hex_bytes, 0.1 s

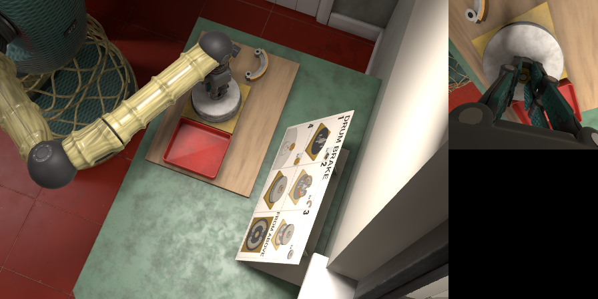R -9 1641 772, 0 100 0, 48 0 -88, 15. Camera 1766, 1 94 34, 100 -1 0

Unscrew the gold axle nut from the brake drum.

8017FF8008008007FFC1B
